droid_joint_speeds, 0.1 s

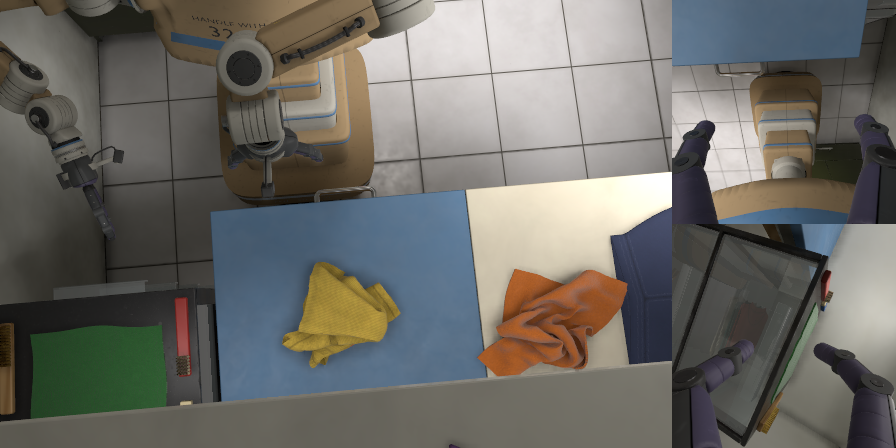R joints 108 95 -142 138 15 -27 53, 424 -344 899, 89 27 -37, 26 36 89, 56, tips 0 -37 146, 0 36 147. L joints 144 -13 -110 75 -72 56 -92, 347 1 1037, 0 0 -100, 0 -100 0, 126, tips 0 75 146, 0 -74 147. Torso joints 402. Base. Camera 583 84 1972, -12 1 -99, 8 100 0

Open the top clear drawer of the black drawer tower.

[-1.48, -0.96, -0.01, -0.40, 2.43, 0.20, -0.45, 0.56, 0.000, 0.000, 0.000, 0.000, 0.000, 0.000, 0.00, 0.00, 0.00, 0.00, 0.00, 0.00, 0.00, 0.00, 0.000, 0.000, 0.000, 0.000, 0.000, 0.000, 0.000, 0.000, 0.000, 0.00]
